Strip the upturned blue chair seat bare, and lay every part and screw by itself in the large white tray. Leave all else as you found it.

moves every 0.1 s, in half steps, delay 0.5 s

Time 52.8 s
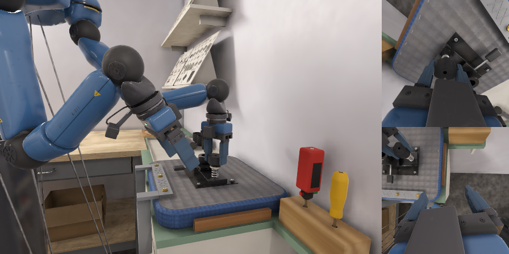C510 R495541369547585525547500412094e405536374 L520561423500600500428500570051e448510457

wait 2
L498500501500456500500
L498498501500412500500
L499498503500396500500
L499498503500396500500
L499498503500396500500
L499498503500396500500
L497498504500396500500
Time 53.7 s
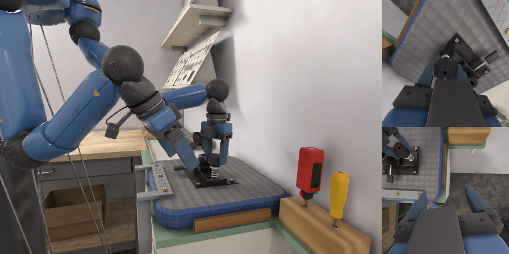C510 R495541369547585525547500412094e405536374 L520561423500600500425500567051e448510457

L496498502500396500500
L496498502500396500500
L496498502500396500500
L496498502500396500500
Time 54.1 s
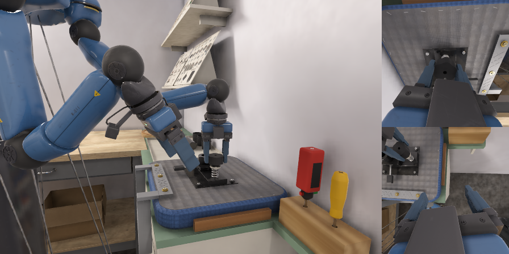C510 R495541369547585525547500412094e405536374 L520561423500600500401500484051e448510457

L496498502499396498500
L496498502499396498500
L496498502500396500500
L496498502500396500500
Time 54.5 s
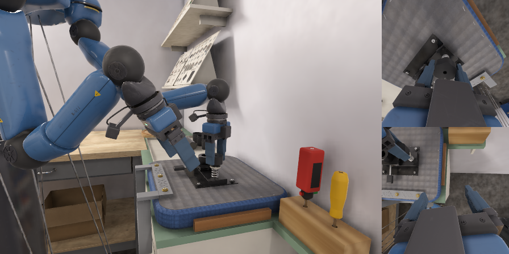C510 R495541369547585525547500412094e405536374 L520561423500600500442500418051e448510457

L496498502500396500500
L498498501500398500500
L498498501499396498500
L498498501499396498500
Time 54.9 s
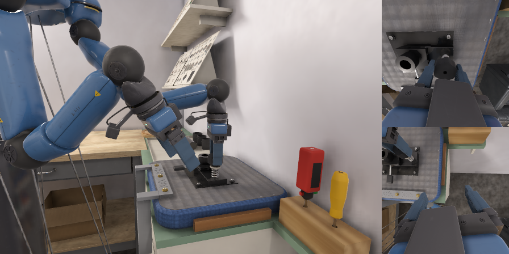C510 R495541369546585525547500412094e405536374 L520561423500600500518500402051e448510457

L498498501499396498500
L498498501499396498500
L498498501500396500500
L498498501500396500500
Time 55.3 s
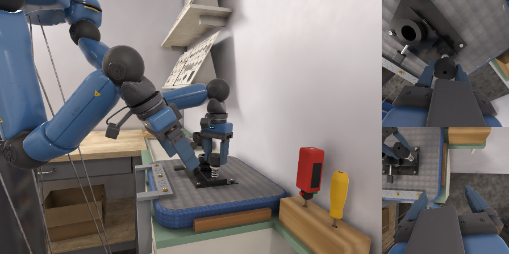C510 R495541369547585525547500412094e405536374 L520560423500600500583500444051e448510457

L498498501500404500500
L498498501500442500500
L498498501502480499500
hold
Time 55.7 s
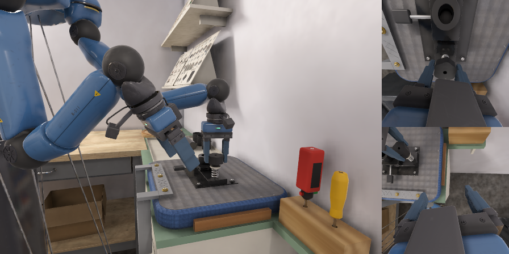C510 R495541369547585525547500412094e405536374 L520560423500600500598500520051e448510457

hold
L498498501502502499513
hold
hold
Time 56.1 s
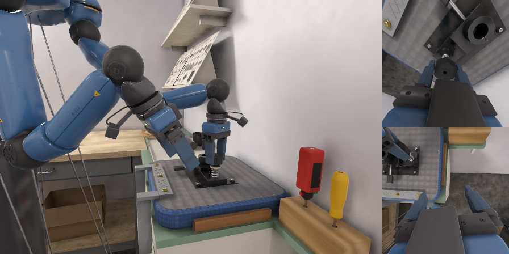C510 R495541369547585525547500412094e405536374 L520560423500600500566500575051e448510457

hold
L500500500500508500500
L500500500500544500500
L500500500500584500500
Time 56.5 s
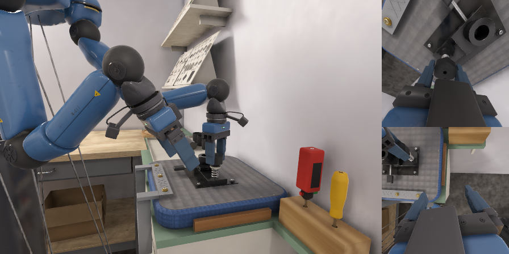C510 R495541369547585525547500412094e405536374 L520560423500600500565500576051e448510457

L500500500500602500500
L500498500500604500500
L498498501500604500500
L498500501500604500500
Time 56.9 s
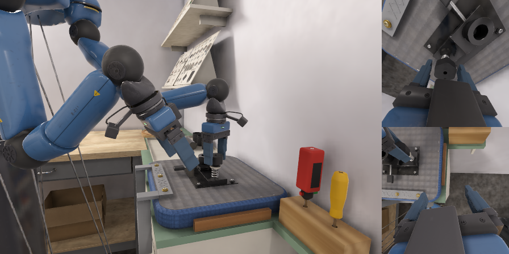C510 R495541369547585525547500412094e405536374 L519560424500600500570500571064e448510457

L500500500500604500500
L500498500500604500500
L500498500500604500500
L500500500500604500500
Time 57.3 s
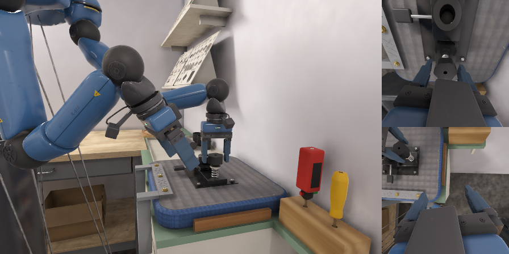C510 R495541369547585525547500412094e405536374 L520560423500600500600500503064e448510457

L500500500500604500500
L500500500500604500500
L500498500500606500500
L500498500502604499500
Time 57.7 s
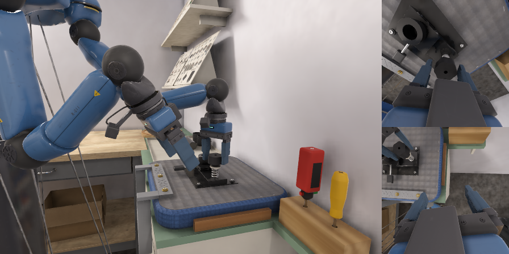C510 R495541369547585525547500412094e405536374 L519560424500600500571500430064e447510457

L500500500502604499500
L498500501501604502500
L500498500501604502500
L500500500500604500500
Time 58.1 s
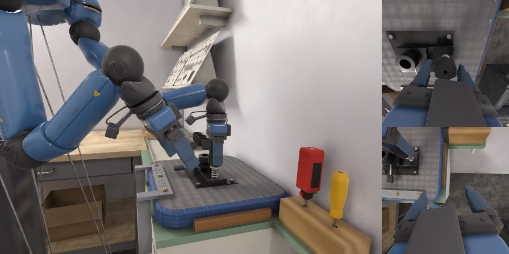C510 R495541369547585525547500412094e405536374 L520560423500600500499500400064e447510457

L498500501500604500500
L498500501500606500500
L500500500500606500500
L500500500500604500500
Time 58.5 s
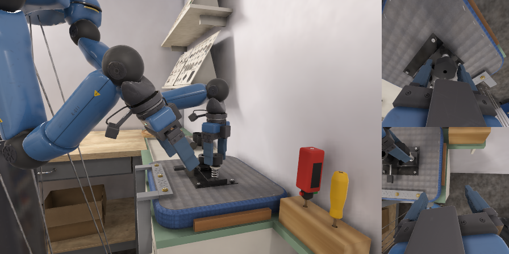C510 R495541369547585525547500412094e405536374 L520560424500600500427500432064e448510457

L500498500500604500500
L500498500500604500500
L500500500500604500500
L500500500500596500500
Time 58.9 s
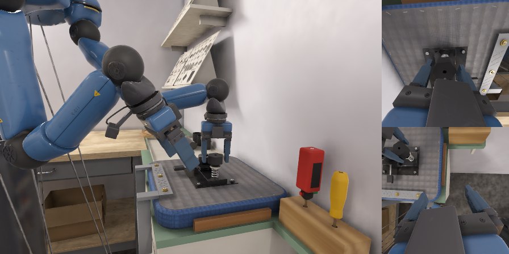C510 R495541369547585525547500412094e405536374 L519560424500600500400500506064e448510457

L500498500500560500500
L498498501500520500500
L498500501
L500500500500500500460
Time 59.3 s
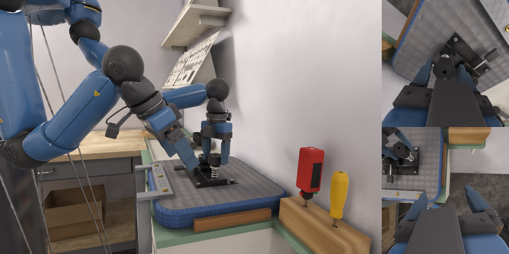C510 R495541369547585525547500412094e405536374 L520560424500600500435500576064e448510457

L500500500500500500460
L500500500499500498460
hold
hold
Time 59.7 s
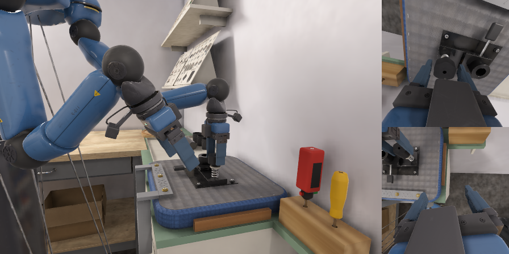C510 R495541369547585525547500412094e405536374 L519560424500600500467500594064e448510457

L498498501501498502460
L499498503501492502490
L499498503500456500490
L499498503500416500490
L499498503500398500500
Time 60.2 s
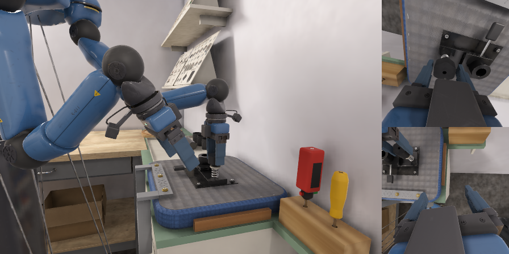C510 R495541369547585525547500412094e405536374 L520560423501600500467501594052e447510457

L499498503500394500500
L499498503500394500500
L499498503500394500500
L499498503500394500500
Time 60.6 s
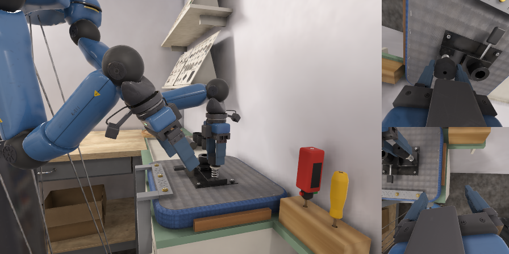C510 R495541369547585525547500412094e405536374 L520560423500600500453500588051e447510457

L497498504500394500500
L497498504500394500500
L497498504500394500500
L496498502500394500500
